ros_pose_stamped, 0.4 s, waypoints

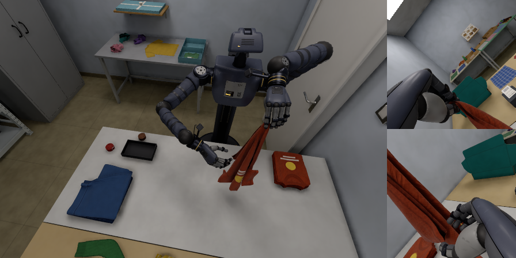R 596 -23 1158, -33 86 -38, 93 36 0, 36, tips 15 21 124, 21 73 126, 4 73 125, -13 73 122, -28 75 109. L 618 76 1432, 51 8 -85, -85 16 -50, 0, tips 15 -40 125, 21 -51 126, 3 -47 125, -12 -47 122, -28 -49 109. Base. Camera 1061 -127 1908, -62 -9 -78, -16 99 2
right_pose: {position: {x: 0.5956, y: -0.0229, z: 1.1578}, orientation: {x: -0.469, y: -0.685, z: -0.316, w: 0.459}}
right_gripper: {position: 0.0364}
right_thumb: {thumb_x: 0.0152, thumb_y: 0.0213, thumb_z: 0.1244}
right_index: {index_x: 0.0208, index_y: 0.0726, index_z: 0.1256}
right_middle: {middle_x: 0.0043, middle_y: 0.0727, middle_z: 0.1252}
right_ring: {ring_x: -0.0126, ring_y: 0.0731, ring_z: 0.1218}
right_little: {little_x: -0.0275, little_y: 0.0749, little_z: 0.1092}
left_pose: {position: {x: 0.6177, y: 0.0761, z: 1.4324}, orientation: {x: -0.632, y: 0.726, z: -0.143, w: 0.229}}
left_gripper: {position: 0.0000}
left_thumb: {thumb_x: 0.0153, thumb_y: -0.0395, thumb_z: 0.1250}
left_index: {index_x: 0.0211, index_y: -0.0512, index_z: 0.1259}
left_middle: {middle_x: 0.0029, middle_y: -0.0473, middle_z: 0.1250}
left_ring: {ring_x: -0.0122, ring_y: -0.0468, ring_z: 0.1216}
left_little: {little_x: -0.0278, little_y: -0.0486, little_z: 0.1090}
base: {forward: 0.0000, left: 0.0000, turn_left: 0.000}

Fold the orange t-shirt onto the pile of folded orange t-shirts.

right_pose: {position: {x: 0.5962, y: -0.0253, z: 1.1595}, orientation: {x: -0.471, y: -0.699, z: -0.299, w: 0.448}}
right_gripper: {position: 0.0370}
right_thumb: {thumb_x: 0.0151, thumb_y: 0.0205, thumb_z: 0.1244}
right_index: {index_x: 0.0209, index_y: 0.0727, index_z: 0.1252}
right_middle: {middle_x: 0.0043, middle_y: 0.0729, middle_z: 0.1253}
right_ring: {ring_x: -0.0126, ring_y: 0.0725, ring_z: 0.1214}
right_little: {little_x: -0.0279, little_y: 0.0745, little_z: 0.1094}
left_pose: {position: {x: 0.6173, y: 0.0759, z: 1.4328}, orientation: {x: -0.632, y: 0.726, z: -0.143, w: 0.229}}
left_thumb: {thumb_x: 0.0197, thumb_y: -0.0749, thumb_z: 0.1067}
left_index: {index_x: 0.0189, index_y: -0.0298, index_z: 0.1161}
left_middle: {middle_x: 0.0049, middle_y: -0.0389, middle_z: 0.1201}
left_ring: {ring_x: -0.0122, ring_y: -0.0464, ring_z: 0.1214}
left_little: {little_x: -0.0278, little_y: -0.0485, little_z: 0.1090}
base: {forward: -0.0002, left: 0.0000, turn_left: 0.001}
